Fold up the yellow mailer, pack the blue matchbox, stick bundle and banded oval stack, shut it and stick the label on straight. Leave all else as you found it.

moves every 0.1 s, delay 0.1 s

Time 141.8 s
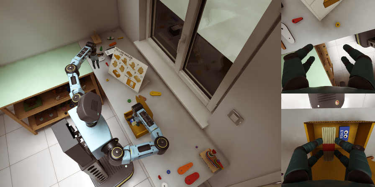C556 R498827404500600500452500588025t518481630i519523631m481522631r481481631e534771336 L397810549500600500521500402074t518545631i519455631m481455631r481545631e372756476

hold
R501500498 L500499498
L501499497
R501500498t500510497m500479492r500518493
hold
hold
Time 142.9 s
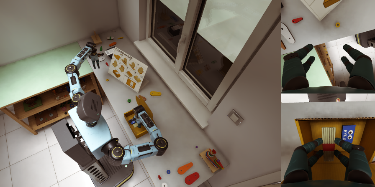C556 R500839405500600500452500588025t518481630i519522631m481522631r481481631e533775336 L398810549500600500521500402074t518545631i519455631m481455631r481545631e371756476

R500541499
R500534499
R500526498
R500514498
hold
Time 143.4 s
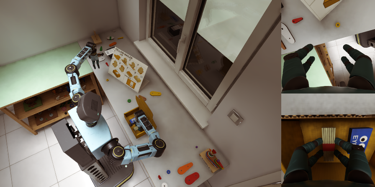C556 R501855405500600500452500588025t518481630i519522631m481522631r481481631e530783336 L397810549500600500521500402074t518545631i519455631m481455631r481545631e371756476

R500501499
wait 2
Rt500508497i500485495m500484494r500513495
Rt500503500i500495499m500495499r500505499
Rt500499500i500501500m500501500r500499500
Rt500497500i500503500m500504500r500497500
Rt500495500i500505500m500505500r500496500
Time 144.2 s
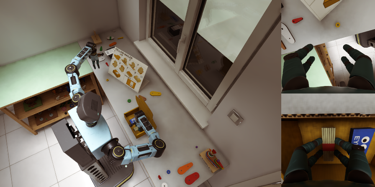C556 R501856405500600500452500588027t518479631i519523631m481523631r481479631e530784336 L397810549500600500521500402074t518545631i519455631m481455631r481545631e371756476

Rt500491500i500508500m500508500r500491500
Rt500493500i500505500m500504500r500493500
Rt500496500i500502500
hold
hold
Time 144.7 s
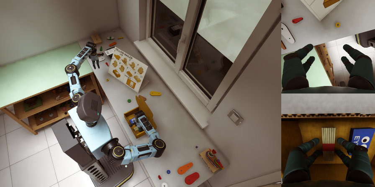C556 R501856405500600500452500588043t518471631i519530631m481529631r481471631e530784336 L397810549500600500521500402074t518545631i519455631m481455631r481545631e371756476

R499480499e504489501
R499461499e507480500
R499447498
R498445497
R495446496
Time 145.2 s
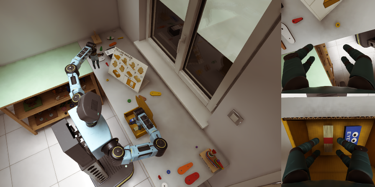C556 R500843405500600501452500588043t518471631i519530631m481529631r481470631e532778336 L397810549500600500521500402074t518545631i519455631m481455631r481545631e371756476

R492449494
R493465495
R496482497
hold
hold
